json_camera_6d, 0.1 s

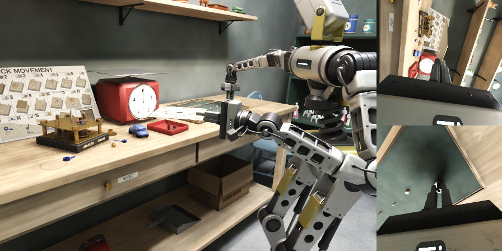R 262 -149 1759, -3 96 27, 92 -8 39, 11. L 38 -31 854, -88 -16 45, 3 -96 -27, 1. Base. Camera 370, 3 -96 -27
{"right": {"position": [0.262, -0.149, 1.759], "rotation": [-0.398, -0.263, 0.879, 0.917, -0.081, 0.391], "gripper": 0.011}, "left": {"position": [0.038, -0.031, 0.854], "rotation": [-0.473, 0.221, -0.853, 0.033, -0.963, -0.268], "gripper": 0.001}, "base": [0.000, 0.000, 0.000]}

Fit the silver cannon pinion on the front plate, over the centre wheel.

{"right": {"position": [0.262, -0.155, 1.757], "rotation": [-0.398, -0.263, 0.879, 0.917, -0.080, 0.392], "gripper": 0.000}, "left": {"position": [0.039, -0.032, 0.854], "rotation": [-0.473, 0.221, -0.853, 0.040, -0.962, -0.271], "gripper": 0.000}, "base": [0.000, 0.000, 0.000]}
